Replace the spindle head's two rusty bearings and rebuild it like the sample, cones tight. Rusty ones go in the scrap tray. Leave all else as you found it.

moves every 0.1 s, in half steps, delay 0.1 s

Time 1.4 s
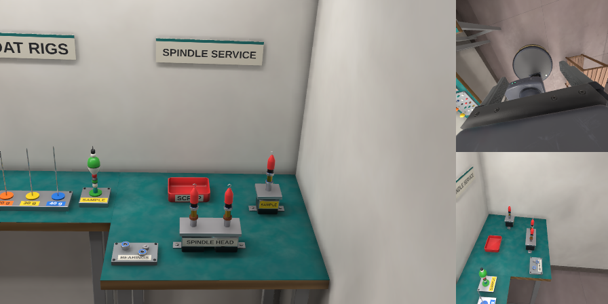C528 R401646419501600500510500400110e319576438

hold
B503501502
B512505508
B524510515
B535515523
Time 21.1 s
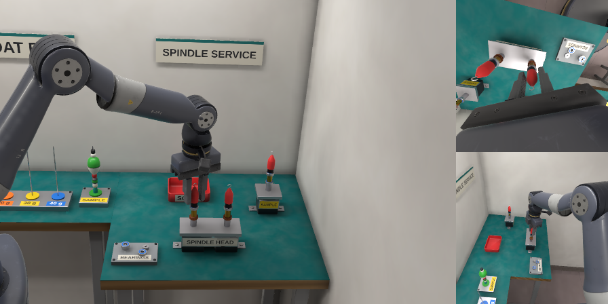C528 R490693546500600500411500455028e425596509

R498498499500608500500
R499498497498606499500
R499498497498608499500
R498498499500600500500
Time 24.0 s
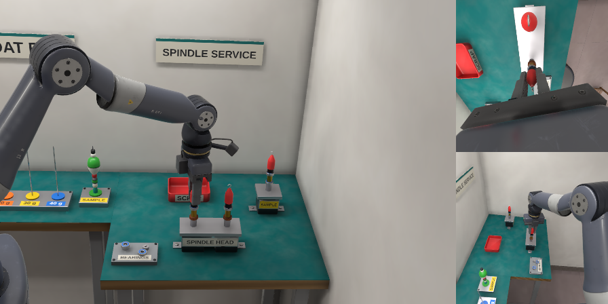C528 R490693546500600500551500414019e425596509

R499492497502390501500
R499492497502392501500
R499492497502390501500
R499492497502390501500
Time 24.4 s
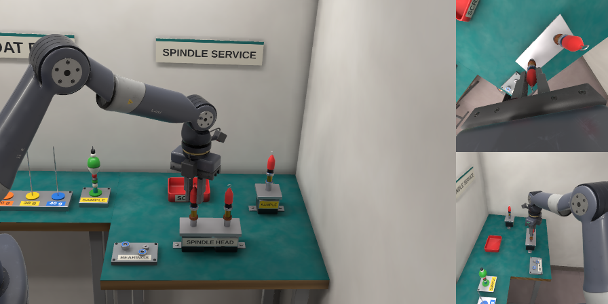C528 R490693546500600499596499471019e425596509

R499492497501390503500
R499492497501390503500
R499492497501390503500
R499492497501390503500
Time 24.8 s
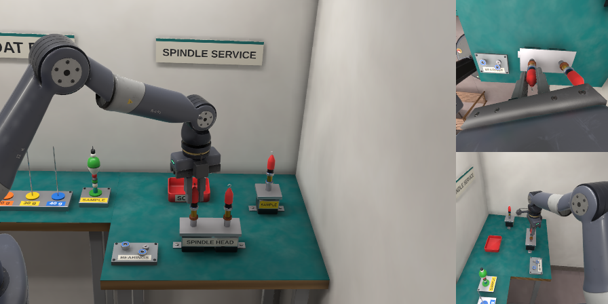C528 R490693546501600499586500551019e425596509

R499492497501390503500
R499492497501390503500
R499492497501392503500
R499492497502398501500
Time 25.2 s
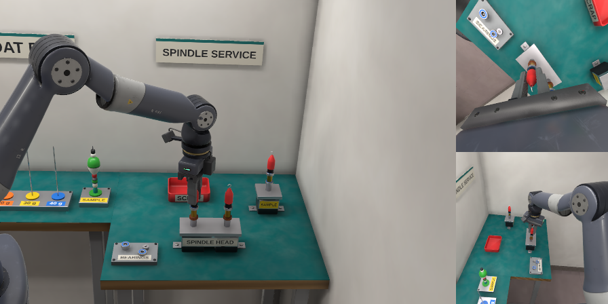C528 R490693546500600500520500598019e425596509

R499492497502434501500
hold
hold
hold
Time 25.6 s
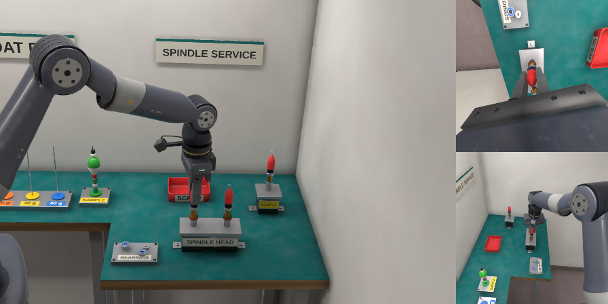C528 R490693546500600500471500596019e425596509

R499496497500516500510
R499498497500536500508
R499498497500566500500
R498500499500594500500
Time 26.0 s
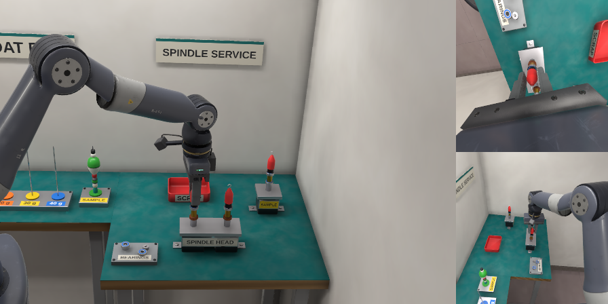C528 R490693546500600500490500599027e425596509

R497500498500606500500
R497500498500608500500
R498498499498606499500
R498498499498606499500
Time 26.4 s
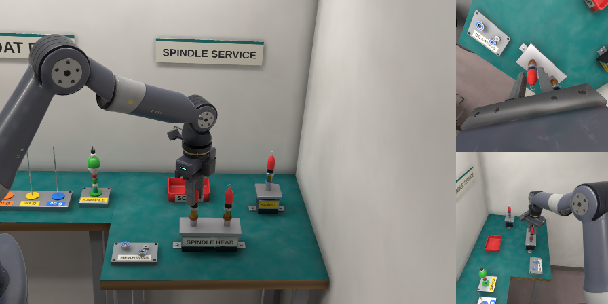C528 R490693546500600500556500583027e425596509

R498498499500606500500
R499498497500608500500
R499498497500606500500
R498500499500606500500
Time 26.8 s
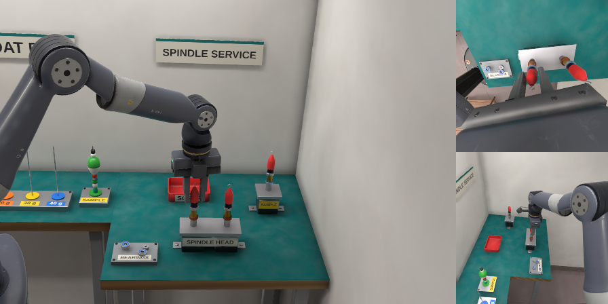C528 R490693546500600500599500516027e425596509

R498500499498608499500
R498498499498608499500
R498498499500608500500
R499498497500608500500
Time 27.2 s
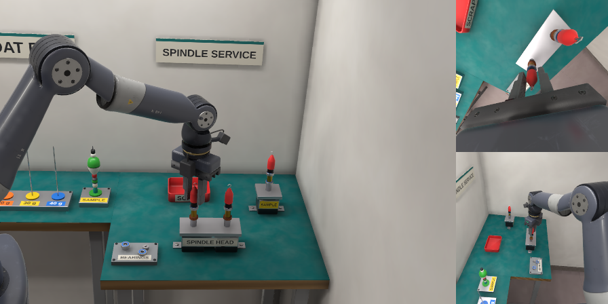C528 R490693546500600500580500440027e425596509

R499498497500608500500
R498498499500608500500
R498498499500606500500
R499498497498606499500
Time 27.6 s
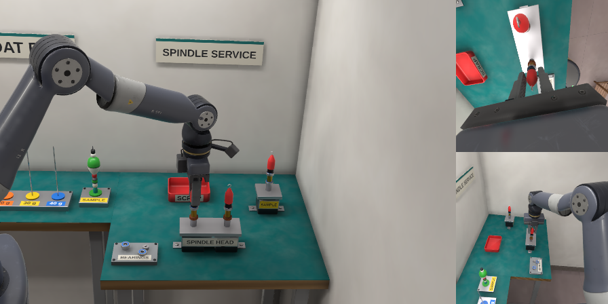C528 R490693546500600500510500401027e425596509

R499498497498608499500
R498498499500606500500
R498500499500606500500
R499500497498608499500
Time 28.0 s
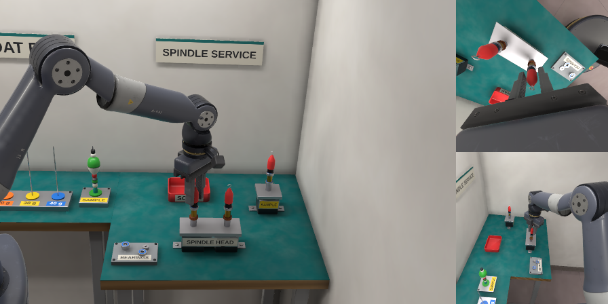C528 R490693546499600500428500431027e425596509

R499498497498606499500
R498498499500606500500
R498498499501608498500
R498498499498608499500
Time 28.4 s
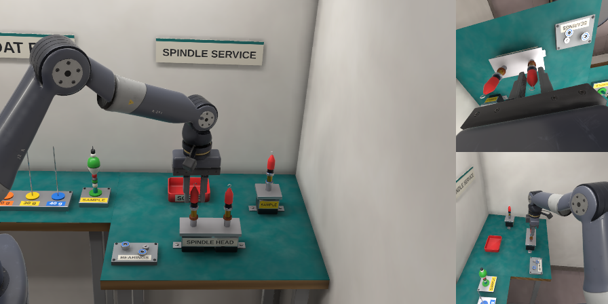C528 R490693546499600500400499505027e425596509

R498498499498608499500
R499498497498600499500
R499498497500562500500
hold
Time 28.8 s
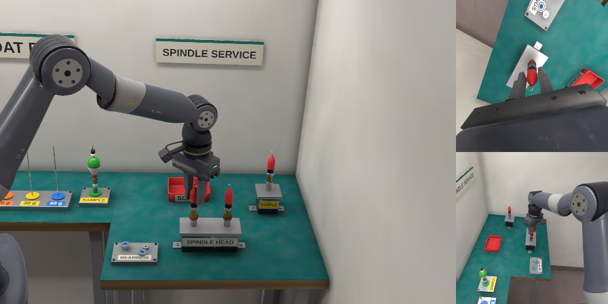C528 R490693546500600500427500568027e425596509

hold
R498498499500500500473
hold
hold
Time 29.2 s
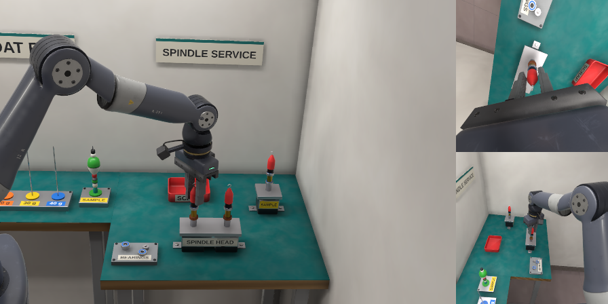C528 R490693546499600500433500575024e425596509

hold
hold
hold
R499498497501454498500
R499496497501408498500
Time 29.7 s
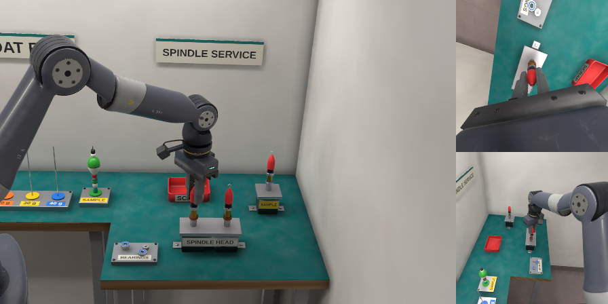C528 R490693546499600500433500575019e425596509

R499494497503392499500
R499494497503390499500
R499492497502388501500
R499492497502390501500
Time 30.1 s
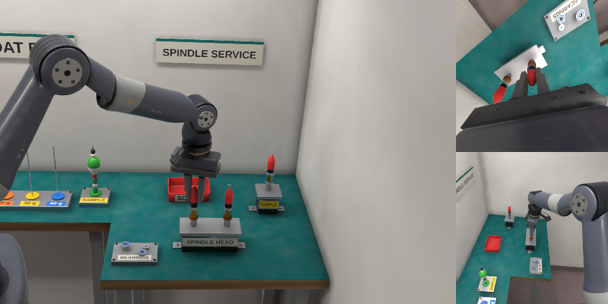C528 R490693546500600499400500508019e425596509

R499492497502392501500
R499492497502390501500
R499492497502390501500
R499492497501390503500
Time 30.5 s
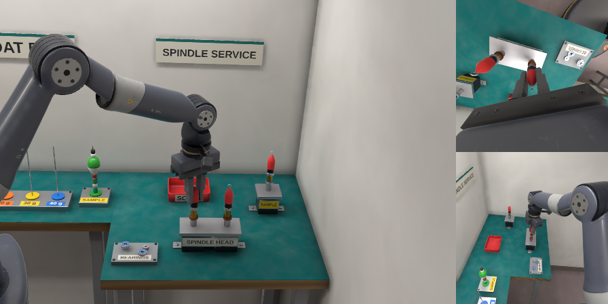C528 R490693546501600499427500431019e425596509

R499492497501390503500
R499492497501392503500
R499492497502392501500
R499492497502390501500
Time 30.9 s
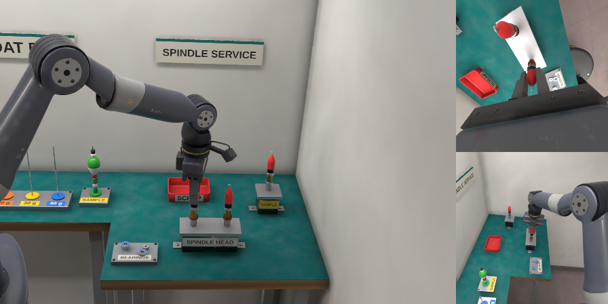C528 R490693546500600500501500400019e425596509

R499492497502390501500
R499492497502390501500
R499492497502390501500
R499492497501388503500
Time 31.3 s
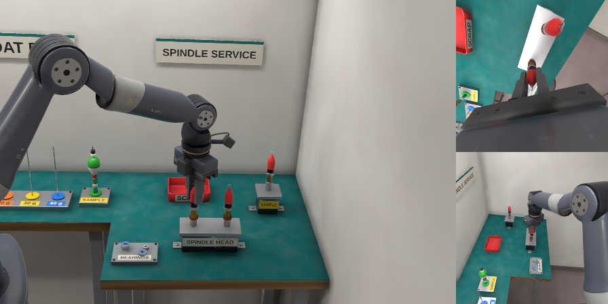C528 R490693546500600500575499433019e425596509

R499492497501390503500
R499492497502390501500
R499492497502392501500
R499492497502390501500
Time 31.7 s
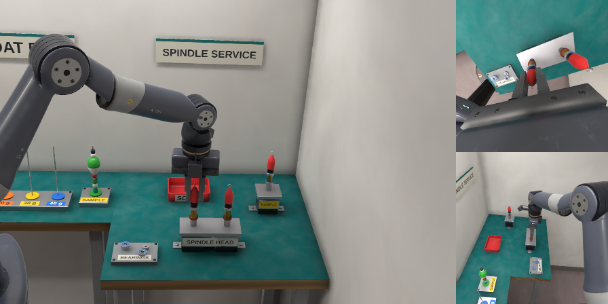C528 R490692546500600500599500512019e425596509

R499492497502390501500
R499492497501392503500
R499492497501390503500
R499492497502390501500
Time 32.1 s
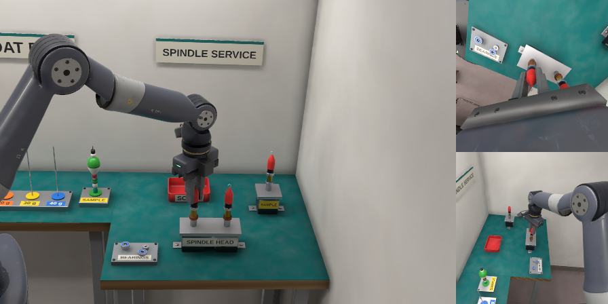C528 R490692546500600500558500581019e425596509

R499492497502390501500
R499492497502396501500
R499492497502438501500
R499492497500478500500
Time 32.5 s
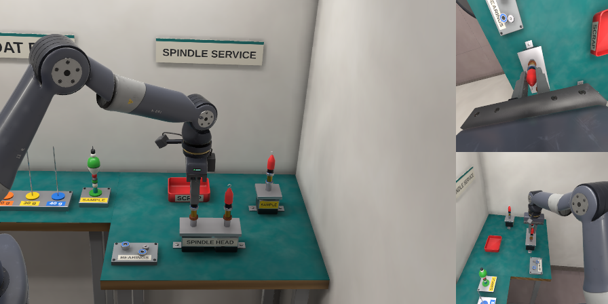C528 R490692546500600500481500598019e425596509

hold
hold
R499496497500516500510
R499498497500536500509
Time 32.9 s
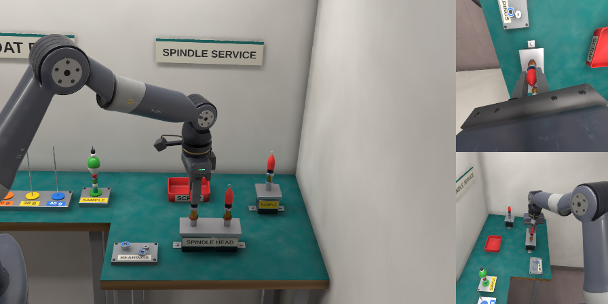C528 R490692546500600499472500596019e425596509

R499500497500566500500
R498502499500592500500
R497500498500604500500
R497498498500608500500
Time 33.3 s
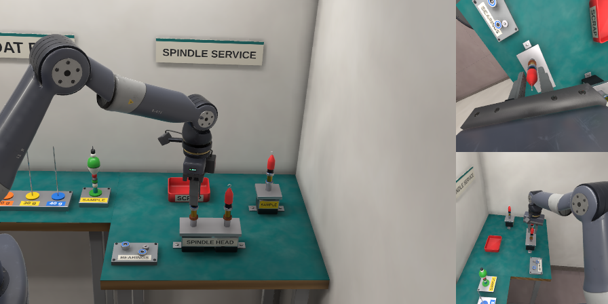C528 R491692546500600500518500598028e425596509

R498498499498608499500
R498500499498608499500
R498500499500606500500
R499498497500606500500
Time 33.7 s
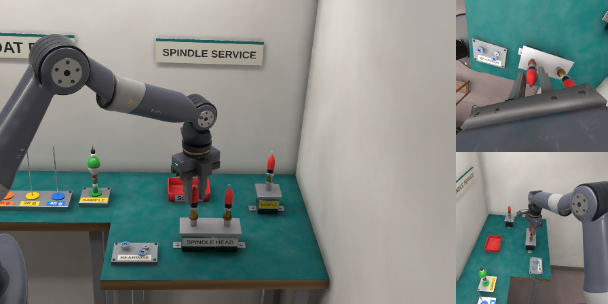C528 R490693546500600500584500554028e425596509

R499498497500608500500
R498498499500608500500
R498498499498608499500
R499498497498608499500
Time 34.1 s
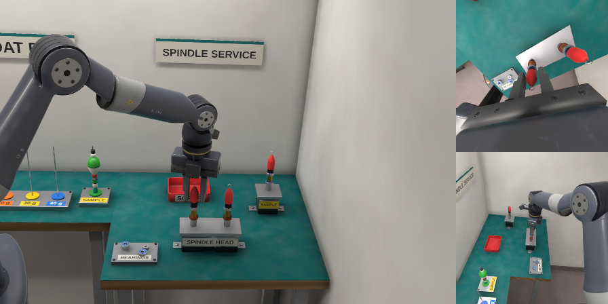C528 R490693546500600500597500476028e425596509

R499498497500608500500
R498498499500606500500
R498498499500606500500
R498498499500606500500
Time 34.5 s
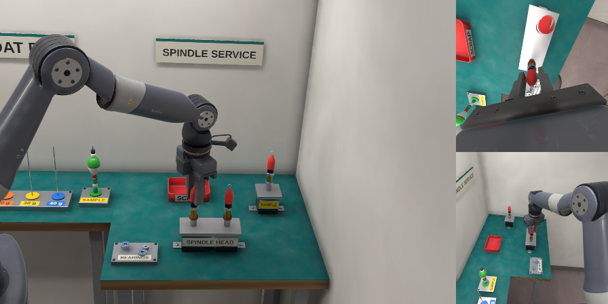C528 R490692546500600500541500409028e425596509

R499498497500608500500
R499498497498606499500
R498500499498606499500
R498500499500608500500
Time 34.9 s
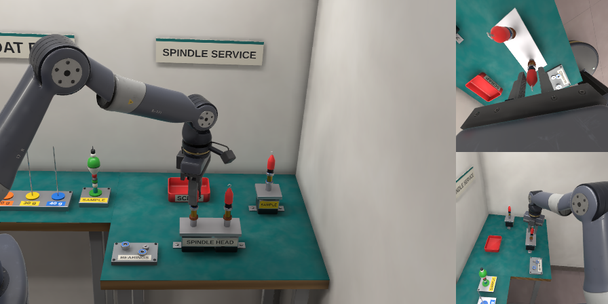C528 R490692546500600500471500404028e425596509

R498498499500608500500
R499498497498608499500
R499498497498606499500
R498498499500608500500
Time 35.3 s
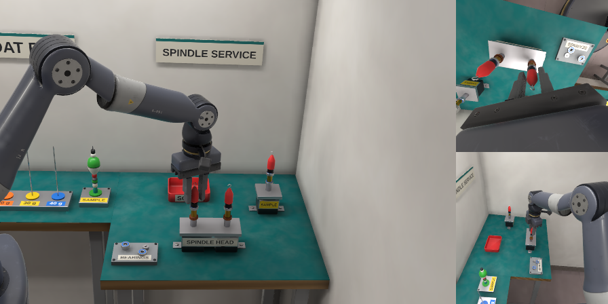C528 R490693546500600499411499455028e425596509

R498498499501606498500
R499498497498606499500
R499498497498608499500
R498500499498600499500
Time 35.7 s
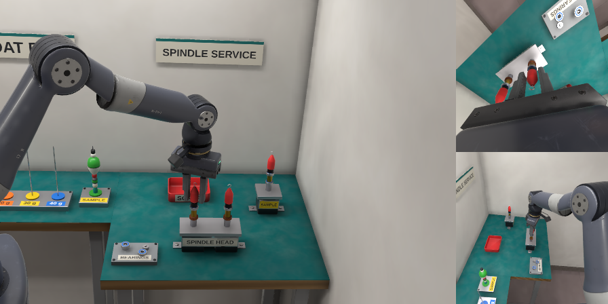C528 R490692546500600500406500534028e425596509

R498498499500562500500
R498498499500522500500
hold
R498498499500500500472
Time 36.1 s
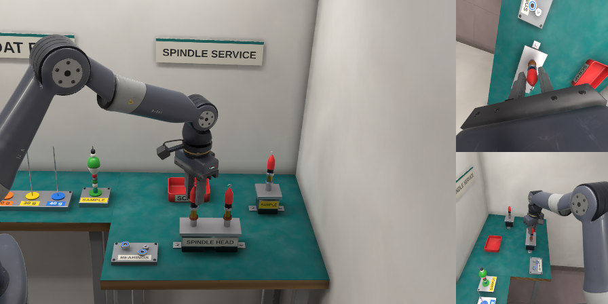C528 R490692546499600500433500574028e425596509

hold
hold
hold
hold
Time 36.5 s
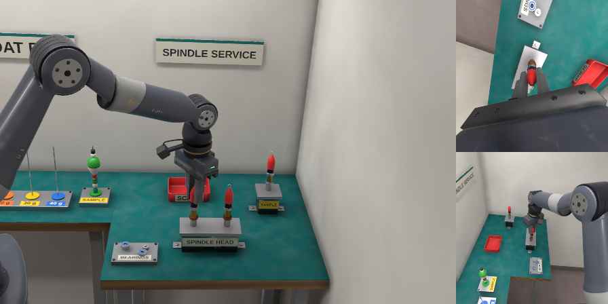C528 R490692547499600500433500574019e425596509

hold
R499498497501456498500
R499496497503412499500
R499496497502398501500
R499494497502396501500
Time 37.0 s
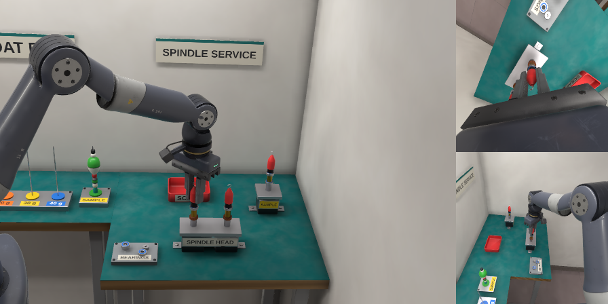C528 R490692547500600500413500549019e425596509

R499492497502396501500
R499492497502396501500
R499492497502398501500
R499492497502398501500
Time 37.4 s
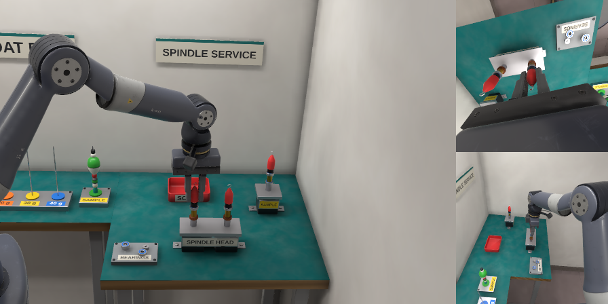C528 R490692547500600499404500473019e425596509

R499492497501396503500
R499492497501396503500
R499492497501398503500
R499492497501396503500
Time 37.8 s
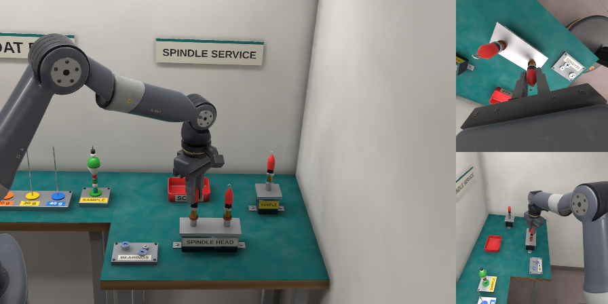C528 R490692546501600500451500413019e425596509

R499492497501396503500
R499492497502396501500
R499492497502396501500
R499492497502396501500
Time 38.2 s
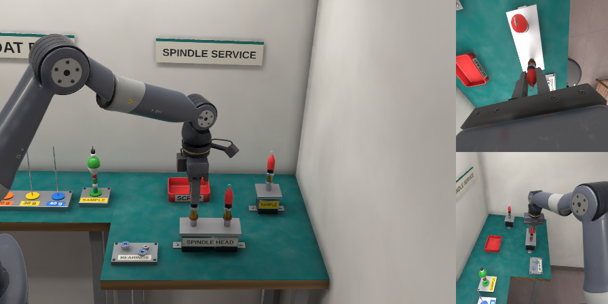C528 R490692546500600500527500404019e425596509

R499492497502396501500
R499492497502398501500
R499492497502396501500
R499492497502396501500
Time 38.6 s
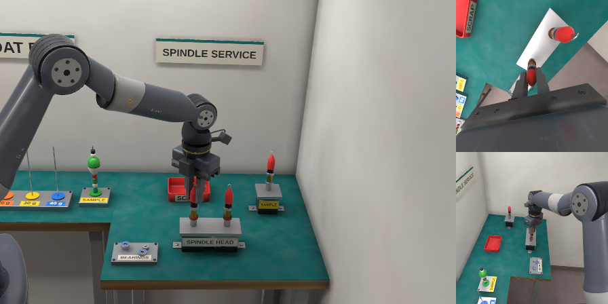C528 R490692546500600500587500451019e425596509

R499492497502396501500
R498500499502404501500
R498500499500440500500
R498500499500478500500
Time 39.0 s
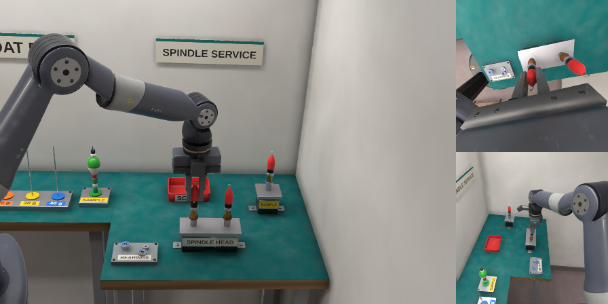C528 R490691546500600500597500525019e425596509

hold
hold
R499488497
R498476499500502500500
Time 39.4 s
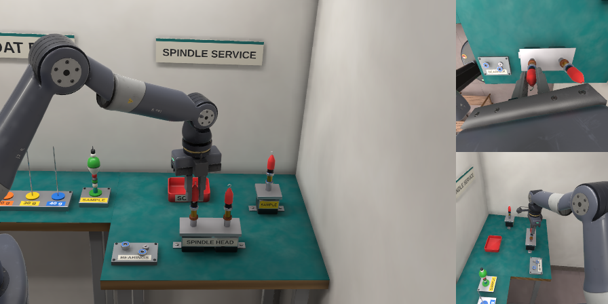C528 R490692546500600500594500534019e425596509

R493472503500512500500
R488474512500524500500
R483486516500530500500
R480500521500534500500
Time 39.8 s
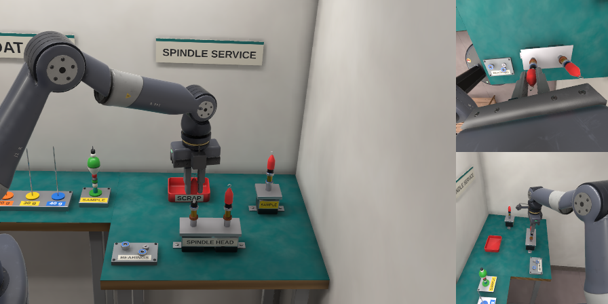C528 R489686548500600500597500525019e423595508

R475508525500536500500
R472512530500536500500
R472514530500536500500
R473516528500534500500
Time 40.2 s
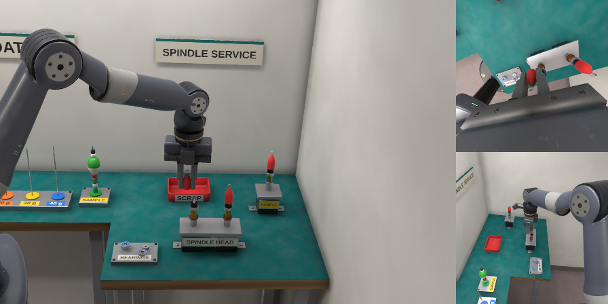C528 R484688554500600500600500499019e421594511

R475520525500534500500
R478522524500536500500
R479524522500536500500
R481526519500536500500
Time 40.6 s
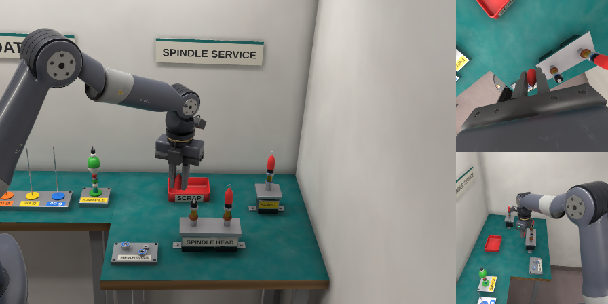C528 R479692560500600500596500472019e420595514

R483528516500536500500
R486528515500536500500
R487530513501534498500
R489532510501534498500
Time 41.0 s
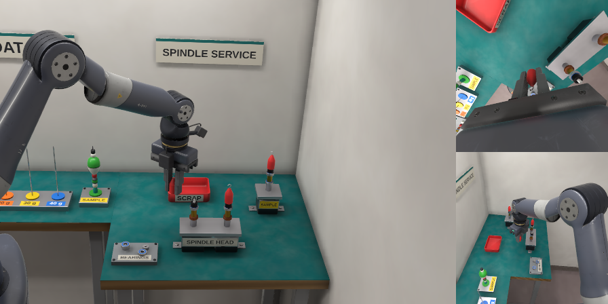C528 R476699564499600500585500447019e420597518

R491534506500536500500
R492538505500536500500
R493540503500534500500
R494540501500536500500
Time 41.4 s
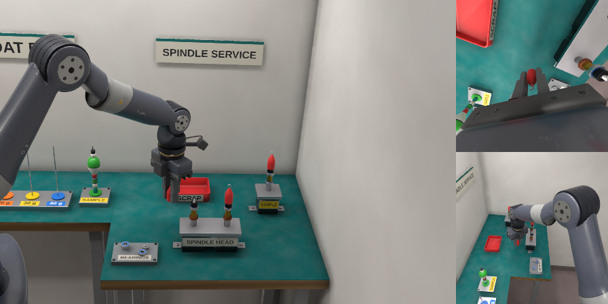C528 R474708567500600500565500424019e423601522

R497542501500536500500
R498544499501534498500
R499544497501532498500
R499538497500530500500
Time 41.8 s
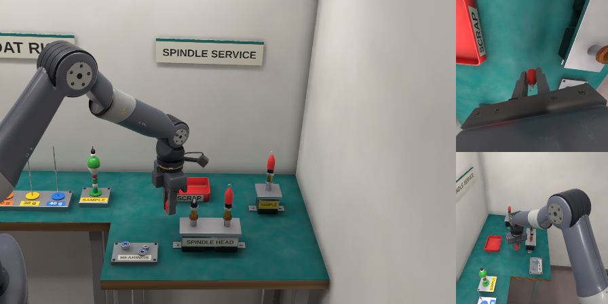C528 R473717567500600500546500411019e425604524

R499536497500518500500
R498532499
R497522498
R498512496
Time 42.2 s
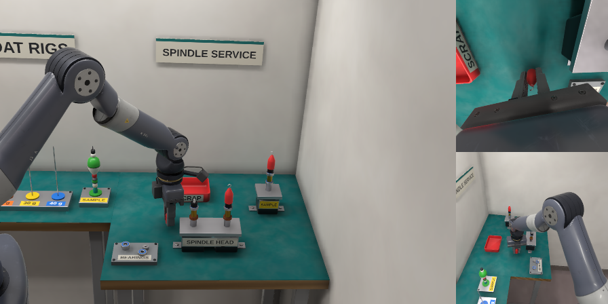C528 R474725567500600500533500406019e428609527

R499504497
R501500498500500500511
hold
hold
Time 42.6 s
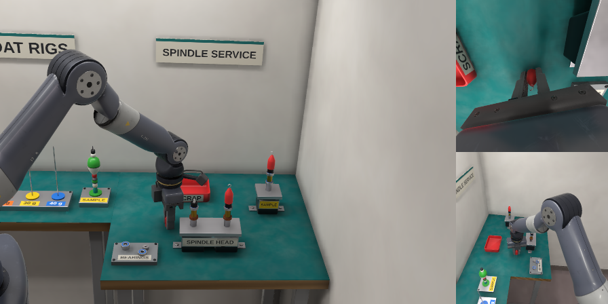C528 R473727567500600500533500406019e428610527

hold
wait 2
R498492499
R498482499
R499468497
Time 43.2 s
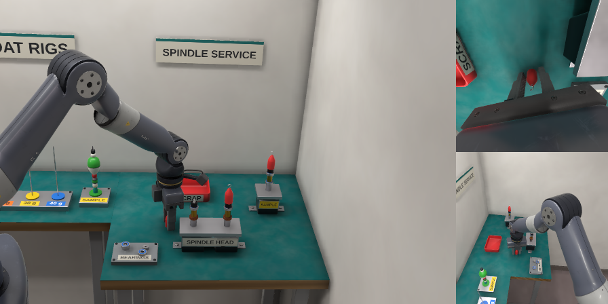C528 R474727567500600500533500406030e428609527

R499454497
R499444497
R498438499500502500500
R501432498500514500500
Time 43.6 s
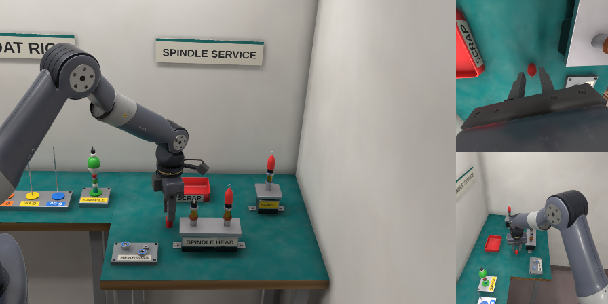C528 R473718567500600500533500406030e425605524

R505430496500526500500
R509428494500532500500
R514428492500534500500
R522432488500534500500
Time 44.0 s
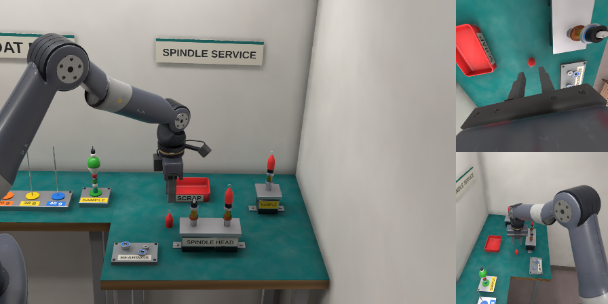C528 R475702566500600500517500401030e421599520

R528436485500534500500
R532444482500534500500
R536452480500534500500
R539460479500532500500
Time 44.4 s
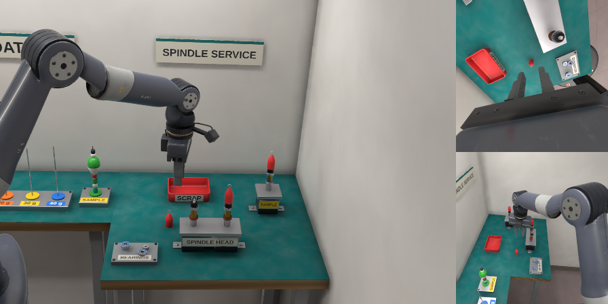C528 R480689564500600500491500400030e420596516

R541464476500534500500
R543470475500534500500
R550474472500534500503
R557478469500534500500
